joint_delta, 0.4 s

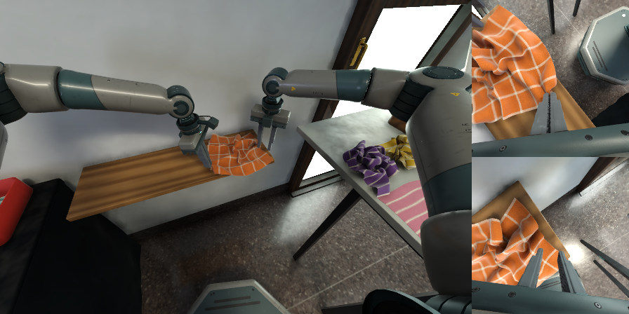R joints 97 34 -101 95 -85 82 -92, 644 -178 50, 1 1 -100, -48 -88 -2, 33. L joints 104 27 -111 106 101 -62 -31, 574 55 42, 0 -18 -98, -96 27 -5, 2. Torso joints 546. Base. Head -6 46. Camera 136 -8 522, 69 -7 -72, -10 -100 0

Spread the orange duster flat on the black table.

R504497507500506509437500 L505519493504495486501503 B500500500
